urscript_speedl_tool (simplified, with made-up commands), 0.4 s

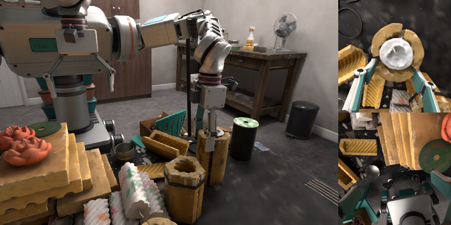R -248 185 584, 0 100 0, -89 0 -46, 144. L 116 317 565, 0 100 0, 25 0 -97, 76. Camera 1071, 1 38 93, 100 -2 0

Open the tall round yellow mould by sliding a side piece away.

right: speedl(in_tool([0.000, 0.000, 0.000, 0.00, 0.00, 0.00]), a=5)
right: rq_move(0)
left: speedl(in_tool([-0.004, 0.001, 0.000, 0.00, 0.00, 0.00]), a=5)
left: rq_move(141)
